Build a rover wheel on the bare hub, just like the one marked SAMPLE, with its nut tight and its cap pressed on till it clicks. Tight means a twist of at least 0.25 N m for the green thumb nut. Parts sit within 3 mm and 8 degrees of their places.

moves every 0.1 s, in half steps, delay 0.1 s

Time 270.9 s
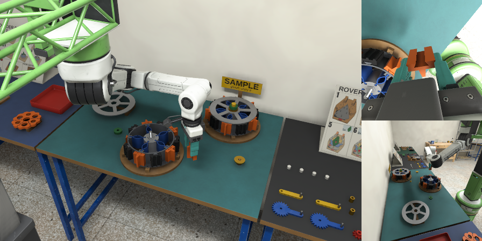C537 R506708481501600500531500405045e433655528

R379500564501522503500e340454492
R380498562500522500500e341442476
R380498562500520500500
R380498562500518500500
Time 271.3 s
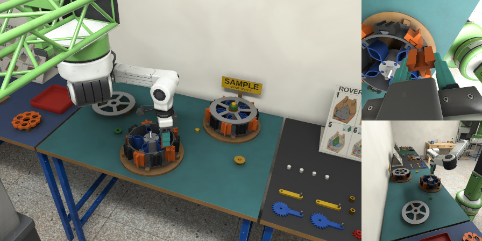C537 R480708495501600500515500401045e399643524

R381500563499520502500
R383500561499520502500
R390504557502518501500e393456415
R402510550502516501500e413484414
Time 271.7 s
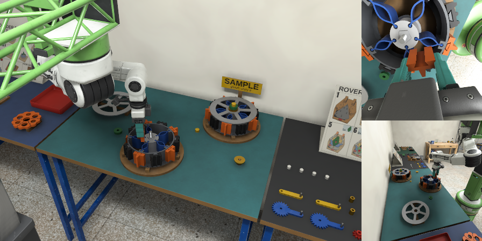C537 R455708508500600499501499400045e372631508

R430518537500512500500e444496436
R456522523500508500500e471498464
R480514513e488500485
hold
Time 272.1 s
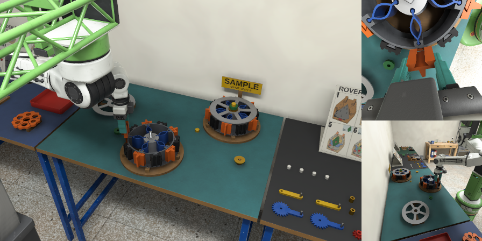C537 R442712515500600500494500400045e364631498

R500500500
hold
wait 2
R501504498
R501508498
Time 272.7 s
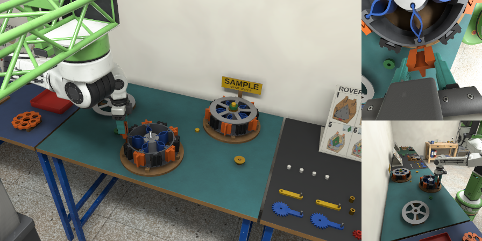C537 R442712515500600500494500400045e364631498

R500512500
R500510500
R500506500
hold
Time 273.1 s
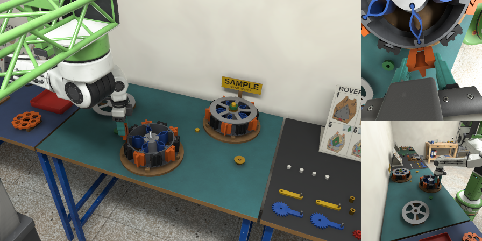C537 R442715515500600500494500400045e364632498

hold
hold
R500508500
R500520500500502500500
R500532500
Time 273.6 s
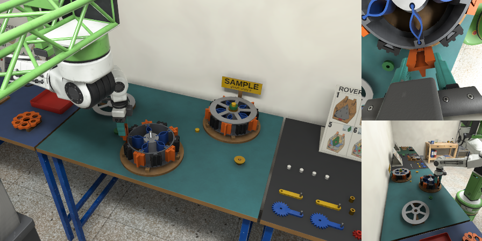C537 R442716515500600500493500400045e365634498

R501540498
R500542500
R500538500
R500528500
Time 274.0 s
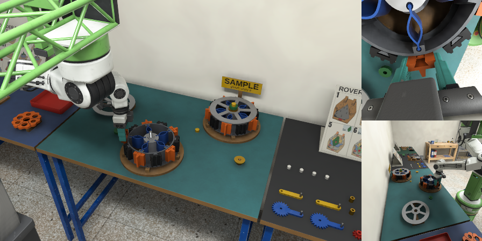C537 R442723515500600500493500400045e366638498

R500518500
R500510500
hold
hold
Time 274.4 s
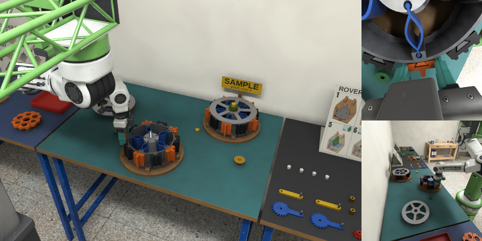C537 R442728515500600500493500400045e366640497

R501500498500500500510
R501500498500500500509
hold
hold
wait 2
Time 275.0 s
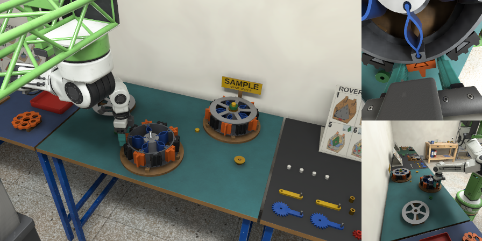C537 R442728515500600500493500400054e366641497

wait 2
R500482500
R500466500
R499456502
R499456504
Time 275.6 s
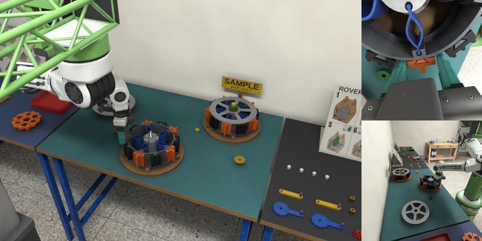C537 R442724515500600500493500400054e365637498

R497470519
R493490539498500499471
R490500570
R486500597
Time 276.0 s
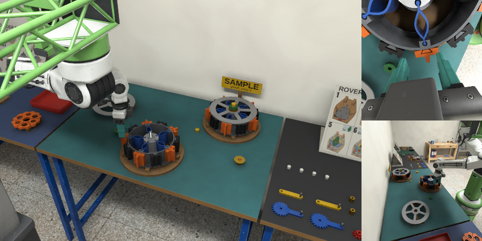C537 R441719521500600499493499400054e366634499

R483498616502498501500
R482500625e527494535
R483500628e534496539
R482500629e541498544
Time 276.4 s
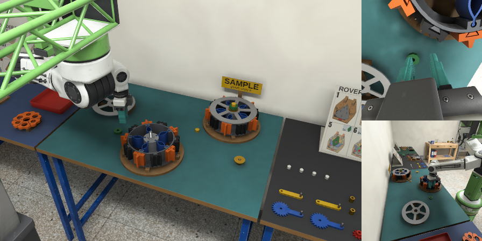C537 R438719546500600499494499400025e372633507

R480500628
R480500628
R483504628
R482510625
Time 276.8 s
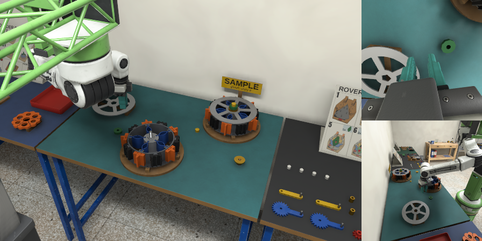C537 R434719573500600499494499400025e383635517

R484528614e584522551
R486542601e592528546
R489544574e580530531
R491534547e559524520
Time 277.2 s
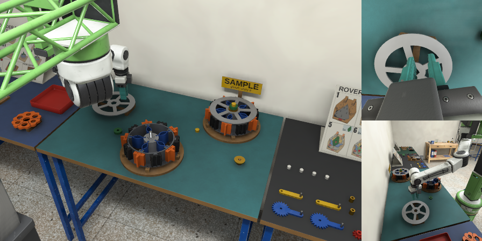C537 R431725596500600499494499400025e401641526

R496520521
hold
hold
R500500500
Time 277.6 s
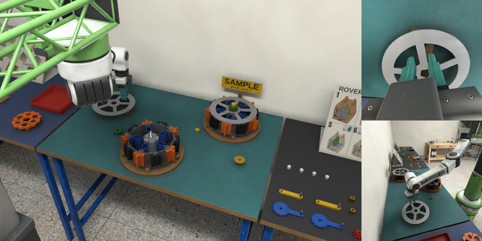C537 R430729601500600500494500400025e405642527

hold
hold
R500506500
R501516498
R503532499
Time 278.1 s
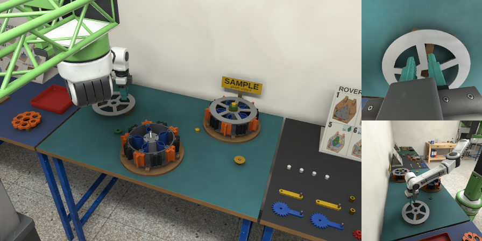C537 R430730601500600500494500400025e406643527

R502542501
R500538500
R499528497500500500483
R498514499
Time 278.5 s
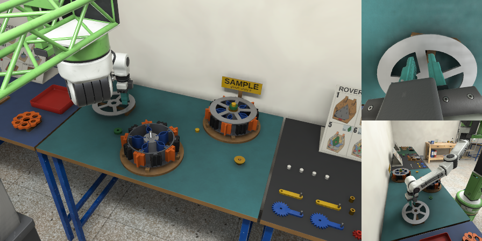C537 R430737601500600500494500400025e411648527

R500506500
hold
hold
hold
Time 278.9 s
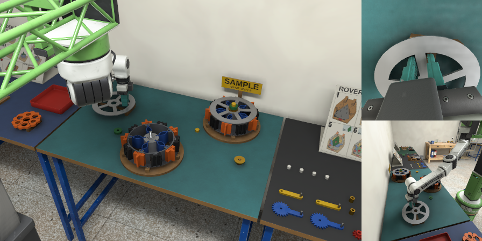C537 R430739601500600500494500400018e412649527

hold
hold
R501484498
R504466493500498500500
R513436480500490500500
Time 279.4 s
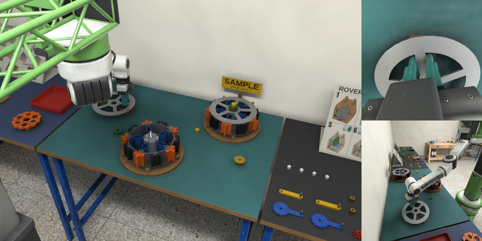C537 R431737600500600500494500400017e409647526

R525414459500480500500e424442488
R538404439500468500500
R547408421499462502500
R559420407497456501500
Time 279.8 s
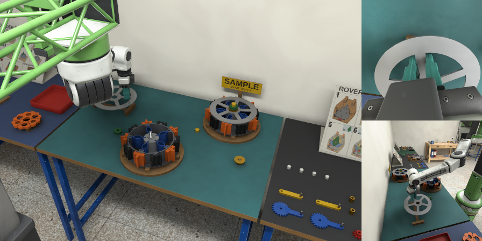C537 R435722593501600501508501400017e396638524

R566434397497450501500e461456486
R568456394498448499500e475468491
R569478392498448499500
R567494391497448501500
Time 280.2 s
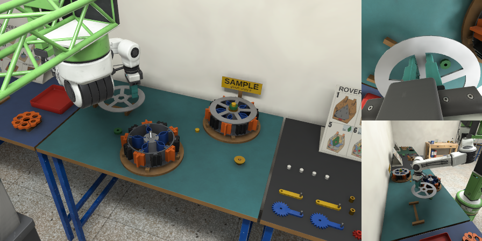C537 R450708570501600501546500411017e386629520

R570500391497448501500
R570498391499446502500e518512509
R570498391499446502500e524512514
R565500399497452501500e531518515
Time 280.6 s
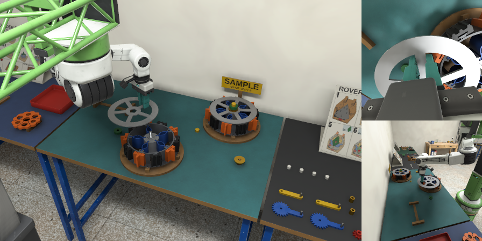C537 R464708547500600501577501436017e388632521

R558504409498458499500e532526514
R545512432498466499500e531528511
R530518455497478501500
R514514478497490501500
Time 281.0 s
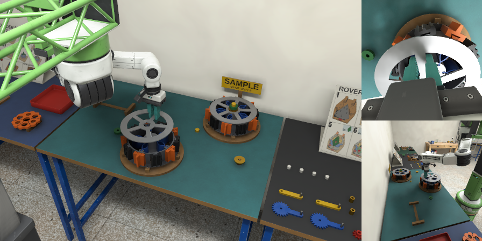C537 R475710530501600501592500461017e394637523

hold
R499498497
hold
hold
R501506498
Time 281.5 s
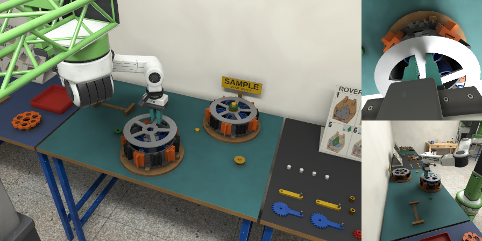C537 R476712528500600500593500463017e395638523

R501518498
R501530498
R501534498
R501532498
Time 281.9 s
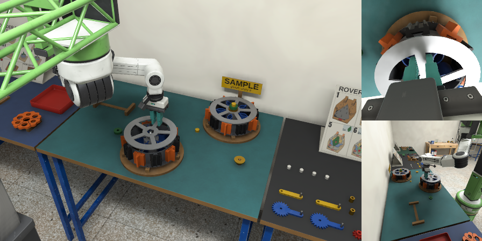C537 R476717528501600500593500463017e395642522

R501524498
R500516500
R500510500
R498504499
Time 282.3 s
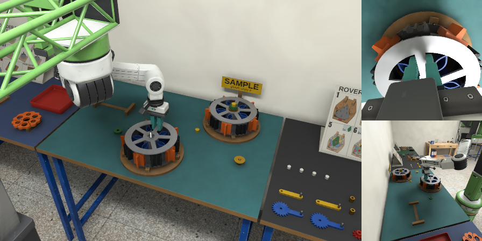C537 R476722528500600500593500463017e396644522

hold
hold
R500500500500498500510
R500500500500498500503
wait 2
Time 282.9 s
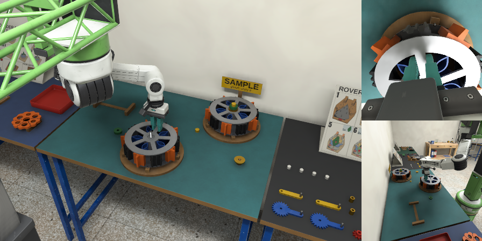C537 R476722528500600500593500464021e396645522

hold
hold
hold
hold
R501486498
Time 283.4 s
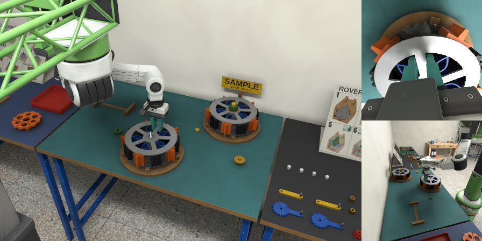C537 R476722528500600500593500464020e396645521

R504472498e502480508
R518474495
R538484489500500500539
R568492478
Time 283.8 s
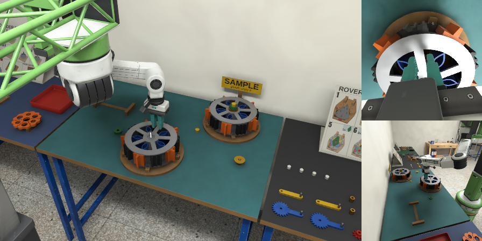C537 R479718527500600500593500464020e399642524

R592496470
R611500463e610518532
R617500460500498500500e621516527
R622500461e627516519
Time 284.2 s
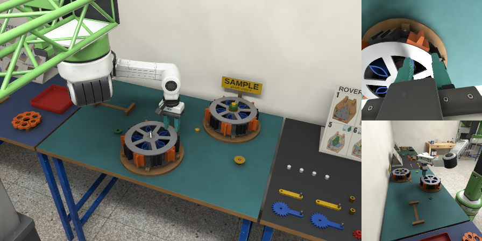C537 R499718520500600500593500464045e421646530

R622500461e626514509
R620498460e627510500
R620498460501498498500e625508492
R622500461e624504484
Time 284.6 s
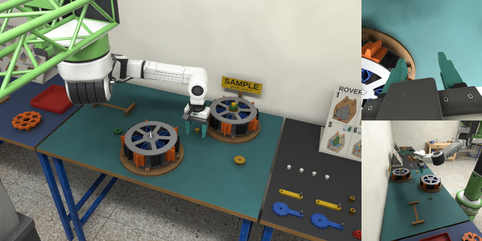C537 R524717512500600500594500465059e448649530

R622500461e625500475
R619506461500498500500e621500465
R615516464e615504456
R598534469e596512453
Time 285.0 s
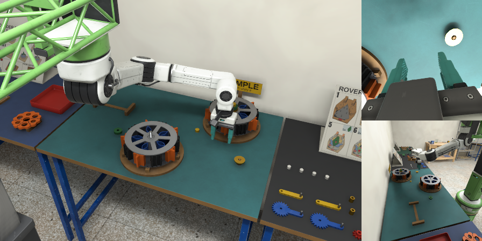C537 R550719503499600500594501466059e474649523

R576548476e570518455
R545544487e541518467
R522530495e519512482
R506516502
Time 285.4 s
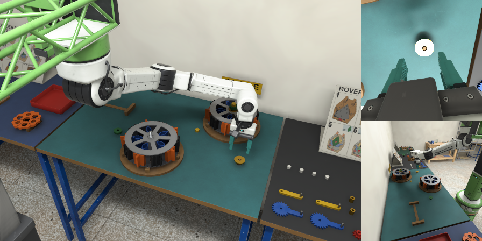C537 R564727498499600500594501467059e485652515

hold
R499500502
hold
R500502500
R500510500
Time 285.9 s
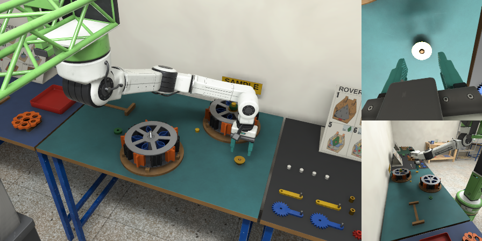C537 R564729498500600500594500466059e485653515

R499520497
R499536497
R500548500
R500544500
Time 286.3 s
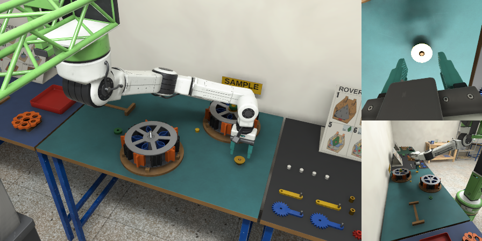C537 R564733498500600500594500466059e485655514

R500530500501500498473
R500514500
R500506500
hold
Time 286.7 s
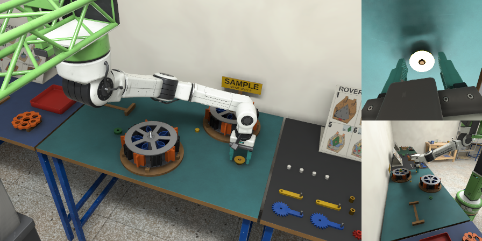C537 R564740498500600500594500466059e486658512

hold
hold
hold
hold
R500484500
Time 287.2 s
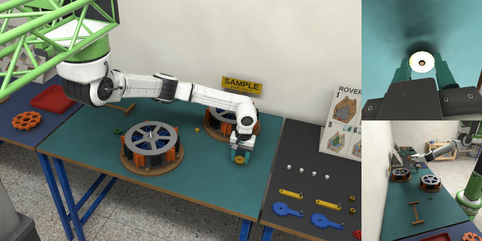C537 R564740498500600500594500466045e486658511

R496466499e495480516
R482438502e482468531
R463418505
R435404512499498502500
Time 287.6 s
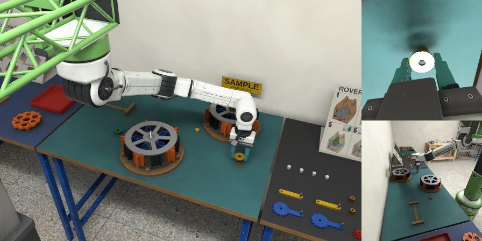C537 R562731499501600501594499466045e481653517

R409404514e414464558
R388412517e398464557
R378428518e387470547
R375454518499498502500e381484534
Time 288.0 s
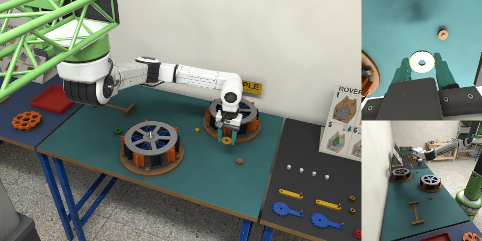C537 R542712502501600500594499467045e460646529

R375478518e377494522
R375494518e375498511
R375498518e374496503
R375500518499498502500e370492493
